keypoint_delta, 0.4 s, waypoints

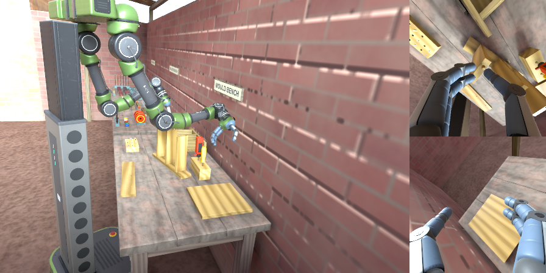R 131 424 1237, -15 57 -81, -85 35 40, 94, tips 0 -56 145, 12 55 147, -12 55 147. L -241 458 1701, 0 100 -1, 90 -1 -43, 15, tips 0 20 149, 12 -12 146, -12 -12 147. Base. Camera 745, 3 31 95, 100 -8 0

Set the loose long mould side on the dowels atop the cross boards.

R499500498504498498497501502t500499501i500500500m500500500 L499495499495501502505501497t500494497i500500500m500501500 B500500500
